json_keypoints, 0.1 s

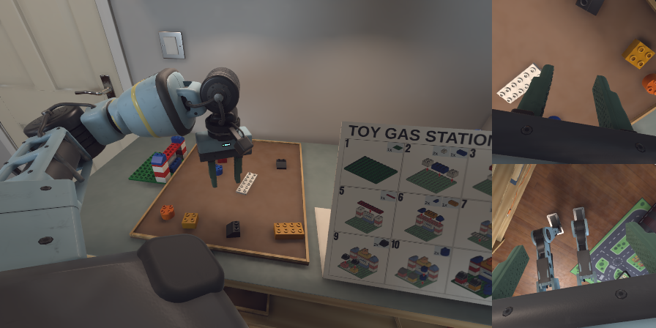R 339 -135 178, 0 0 -100, 0 -100 0, 110. L 389 425 102, -1 0 -100, -94 33 1, 45. Base. Head 53 34. Camera 181 71 426, 50 66 -57, 80 -60 0
{"right": {"points": [339.1, -134.7, 298.1, 339.2, -69.8, 178.0, 339.2, -199.8, 178.2]}, "left": {"points": [390.3, 424.8, 222.0, 358.3, 436.0, 102.4, 419.9, 414.2, 101.7]}, "base": [0.0, 0.0, 0.000], "head": [0.924, 0.602]}

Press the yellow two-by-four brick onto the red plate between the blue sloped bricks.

{"right": {"points": [339.4, -134.9, 297.9, 339.5, -69.9, 177.9, 339.4, -199.9, 178.0]}, "left": {"points": [405.2, 387.8, 214.0, 380.7, 411.3, 94.4, 427.7, 365.9, 93.7]}, "base": [0.0, -0.1, 0.000]}
